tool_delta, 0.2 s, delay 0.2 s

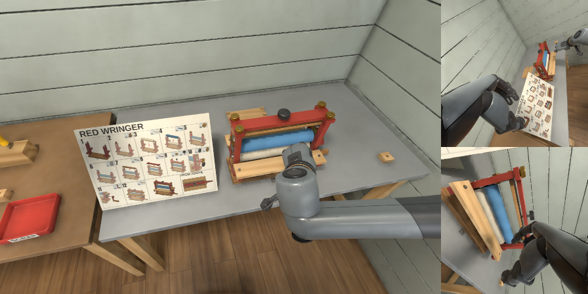R 234 492 333, 63 74 23, -17 -15 97, 40, tips 17 8 123, 27 84 124, 6 44 75, -13 40 67. L -351 164 248, 1 100 1, -57 1 -82, 37, tips 17 -20 124, 26 -74 125, 6 -74 125, -13 -40 67. Base. Head 0 50. Camera 732, 0 77 64, 100 0 0

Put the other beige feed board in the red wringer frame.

R484478482501499500499t500500500i500500500m500500499r500500500 L500500500500500500501t501500500i500500500m500500500r500500500 B500500500
